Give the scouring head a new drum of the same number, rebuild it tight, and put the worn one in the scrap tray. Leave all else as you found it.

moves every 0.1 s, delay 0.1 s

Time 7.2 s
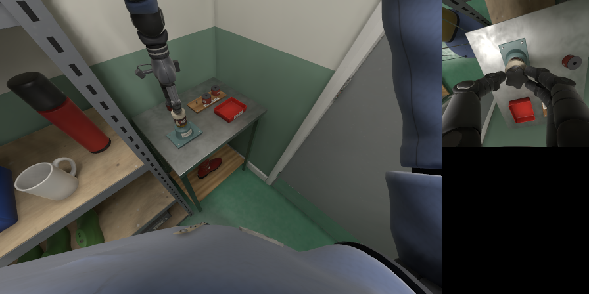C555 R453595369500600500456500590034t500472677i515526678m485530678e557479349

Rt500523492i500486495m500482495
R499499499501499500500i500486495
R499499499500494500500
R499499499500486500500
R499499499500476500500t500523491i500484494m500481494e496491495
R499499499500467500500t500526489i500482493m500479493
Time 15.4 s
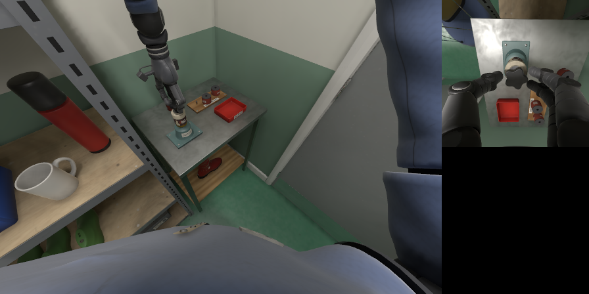C555 R453595370500600500434500575047t500465677i515534678m485534678e558482351

Ri500495500m500496500
Rt500505500i500495500m500496500
Rt500501500i500495500m500496500
Ri500495500m500501500
Ri500495500m500501500
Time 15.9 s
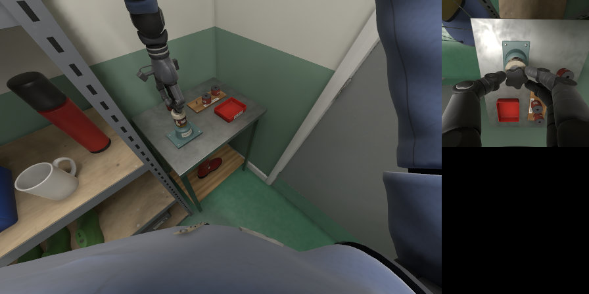C555 R453595370500600500434500575037t500469677i515526678m485531678e558482351

Rt500510497i500495498m500493498
Rt500520493i500488496m500486496
R500500499500493500500t500516495i500491497m500489498
R500499499500480500500t500516495i500490497m500489498
R499499500500467500500t500519494i500487496m500487497e496489494
R499499500500457500500t500521492i500485495m500484495
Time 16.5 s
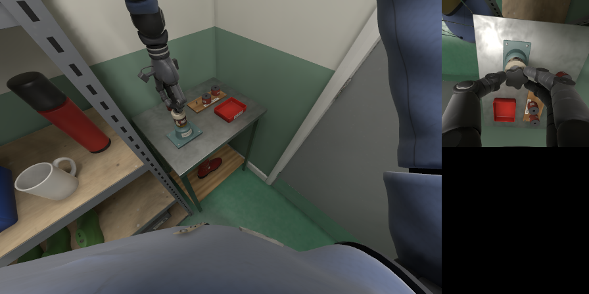C555 R454595369500600500421500562033t500472676i515526678m485529678e557480349

R499499500500450500500t500522492i500485495
R498499500500448500500t500525490i500483494m500482494e492483489
R498499500500448500500t500528489i500480493m500480494
R497499500500448500500i500481493
R497498500500448500500e491483488
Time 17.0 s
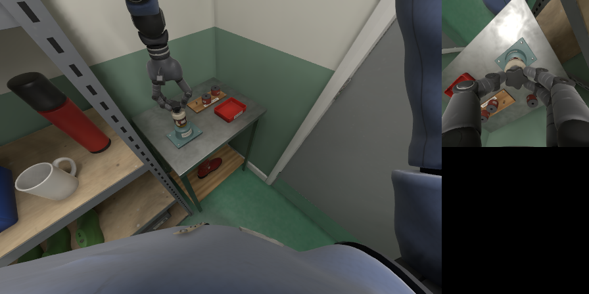C555 R454595370500600500403500477032t500472676i515525677m485528677e554471344

R497499500500448500500m500481494
R496499500500448500500e489482486
R496498500500447501500e489483486
R495498499500446501500e489483485
R495498499500445500500e488484485
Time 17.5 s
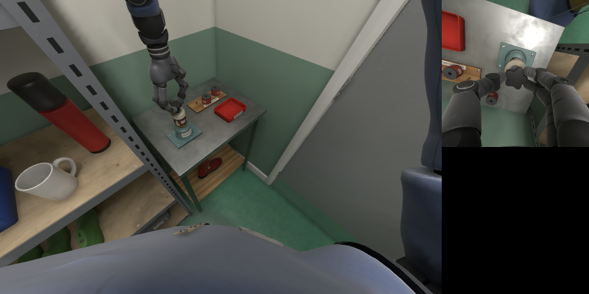C555 R454595370500600500461500408032t500472676i515525677m485528677e549461336

R495499498500445500500e486484485
R495498498500445501500e486483484
R495498497500445501500e486484483
R496499497500446500500e484486484
R496498497500445500500e483486483
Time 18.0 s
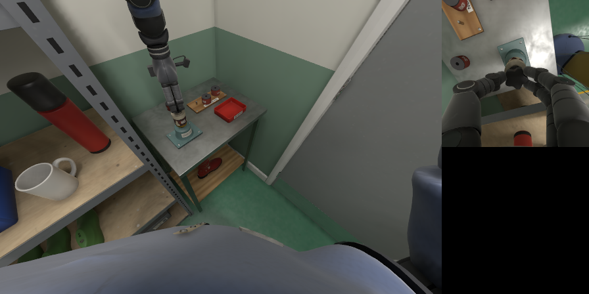C555 R454595371500600500554500416032t500472676i515525677m485528677e542452327

R496498496500445500500e482486483
R497499496500445500500e482487482
R497498496499445500500e481488482
R498498496499446500500e481489482
R498498496500446500500e483491484
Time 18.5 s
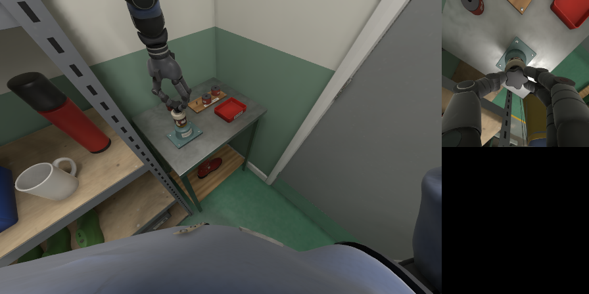C555 R453595370500600500600500499032t500472676i515525677m485528678e532445317

R499498496500450500500e493497494
R500498497499453500500e496499498
R500499497499457500500e503502504
R500499497500461500500e512507513
R501498498500471500500e516510516
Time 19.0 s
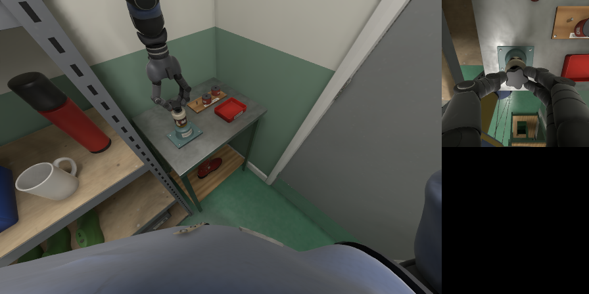C555 R453595370500600500566500575032t500473676i515526678m485529678e532444316

R501499499500485500500
hold
hold
R500499499t500521492i500483495m500483495e505504507
Rt500508497i500494498m500493498e508507510
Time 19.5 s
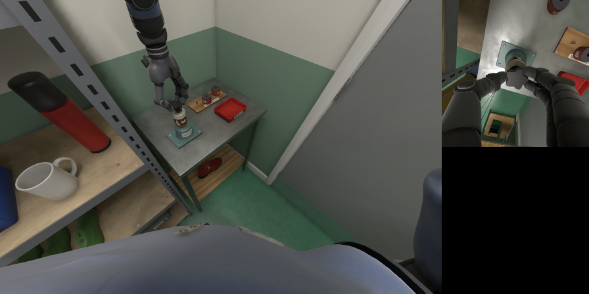C555 R453595370500600500550500586032t500473676i515525677m485529678e535446319

R500499499500501500500t500499500i500501500m500501500
R500499499500502500500t500498500i500502500m500502500e508507510
R500499498500505500500t500498500i500503500m500503500
R500499499500508500500t500497500i500504500m500504500
R500499499500516500500t500490500i500512500m500510500
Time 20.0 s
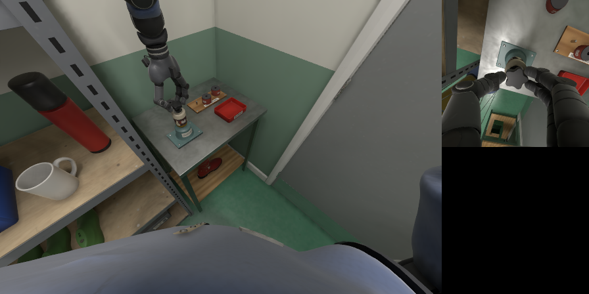C555 R453595370500600500555500584038t500469676i515528678m485531678e538448322

R499499498500525500500t500488500i500512500m500507500
R499499499500538500500t500493500i500508500
R499499499500548500500
R499500499500553500500e513518519
R499499499500554500500
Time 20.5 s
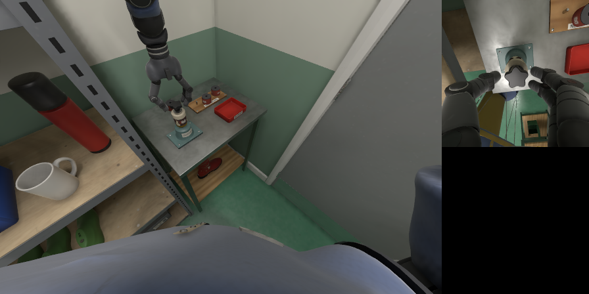C555 R453595370500600500593500536057t500459677i515539678m485539678e545455330

R499499499500554500500
R499499499500553499500
R499499499500554499500e508518516
R499499499500553500500
R499500499500553500500
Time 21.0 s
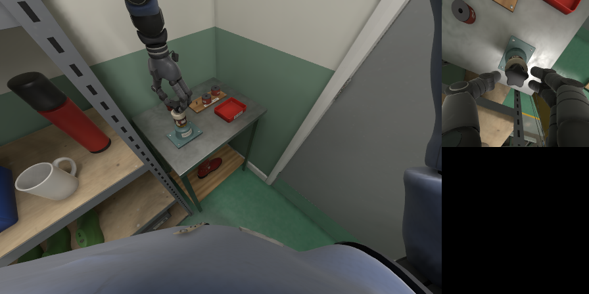C555 R453595370500600500582500443057t500459677i515539678m485539678e551464339

R500500500500552499500e507519515
R500499499500550499500
R499499498501548499500e503512508
R499499499501546499500e502508505
R499499499500548500500
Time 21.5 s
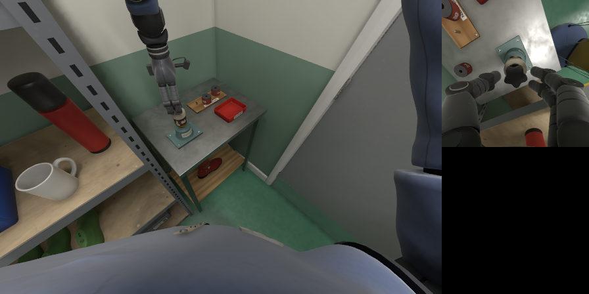C555 R453595370500600500505500400057t500459677i515539678m485539678e554471344

R499499499500550500500e506516511
R500500499500551500500
R499500498500551500500
R500500498500551500500e504517511
R500499499500552499500
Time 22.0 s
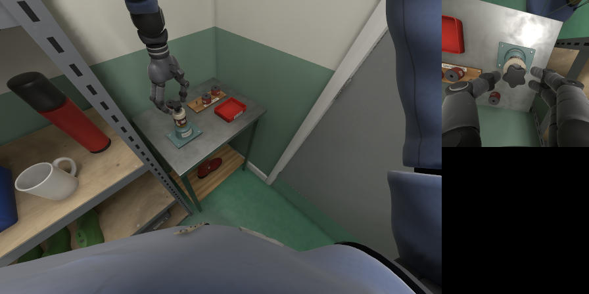C555 R453595370499600500425500434057t500459677i515539678m485539678e558480350

R499498499500551499500
R499500498500551500500e503518509
R499499499500551500500
R499499499500552500500
R499499498500550500500e501513507
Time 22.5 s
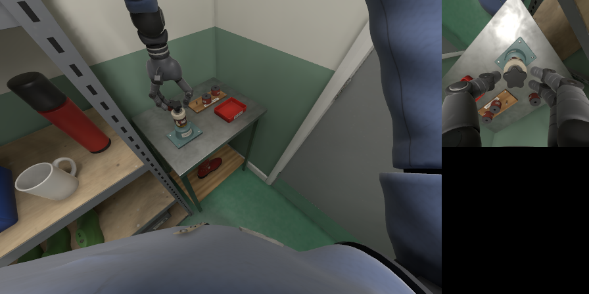C555 R454595370500600500402500522057t500459677i515539678m485539678e559489354

R499500498500545499500e498494497
R499499498501537499500e494477488
R499498498501523500500e496480489
R499498499
hold
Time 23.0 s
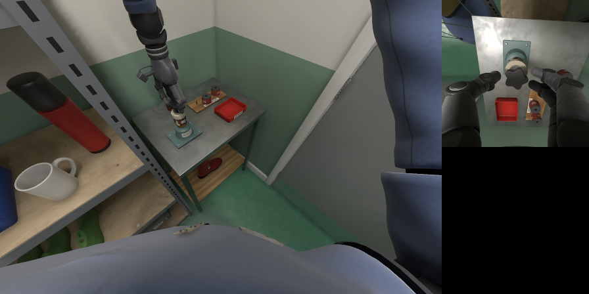C555 R454595369500600501434500575057t500459677i515539678m485539678e558482351

hold
Rt500503500i500497500m500497500
Rt500505500i500495500m500495500
Rt500505500
Rt500505500i500495500m500495500
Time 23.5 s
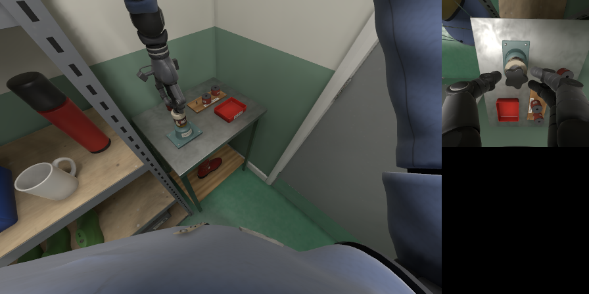C555 R453595370500600500434500575051t500462677i515536678m485536678e558483351

Rt500505500i500495500m500495500
Rt500505500i500495500
Rt500505500i500495500m500496500
Rt500505500i500496500m500496500
Rt500501500i500496500m500495500
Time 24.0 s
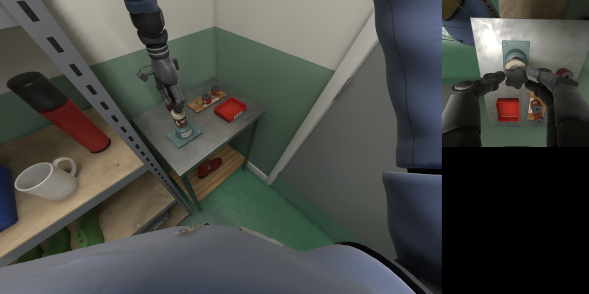C555 R453595370500600500434500575038t500469677i515529678m485531678e558483351

Ri500496500m500501500
Rt500499500i500496500m500501500
Rt500501500i500501500m500499500
Rt500511497i500494498m500491498
Rt500520493i500487496m500484496
R499499499500499500500t500521492i500485495m500484495
R499499499500488500500t500520493m500484495
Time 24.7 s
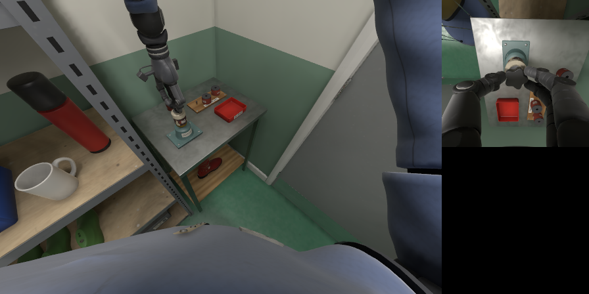C555 R453595370500600500434500575033t500471676i515526678m485529678e558483351

R499499499500473500500t500520493i500485495m500484495e497492496
R499498500500460499500t500522492i500484495m500483495
R499498500500453499500t500525490i500482494m500480494e494485491
R498498500500449500500t500528489i500480493m500478493
R498498500500448500500e494483489
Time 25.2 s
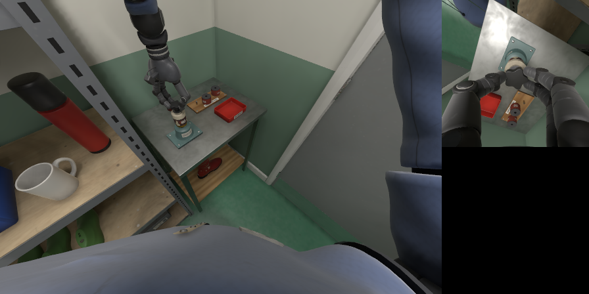C555 R454595370500600500403500524032t500471676i515525677m485528678e556476347

R498498500500448500500m500479493
R497498500500448500500e491482488
R497498500500448500500
R497498500500448500500e489483487
R496498500500448500500
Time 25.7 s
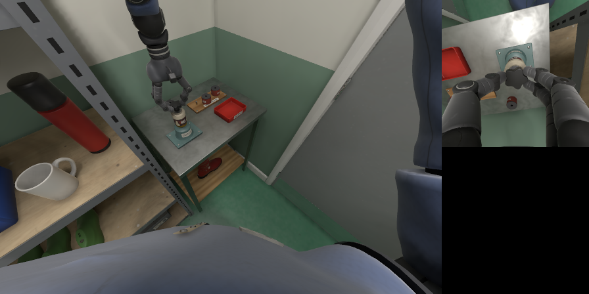C555 R454595370500600500423500436032t500471676i515524677m485527678e552467341

R496498499500448500500e489483486
R496498499500448500500e488483486
R496498499500447500500e487483485
R495498498500447500500e487484485
R495498498500445500500e486484484
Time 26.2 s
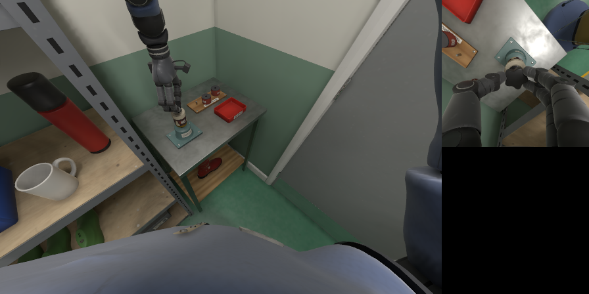C555 R454595370500600500507500400032t500471676i515525677m485527678e546457333

R496498497500446501500e486485484
R496498497499446501500e485485483
R496498497500445500500
R496498496500445500500
R497498496500445500500
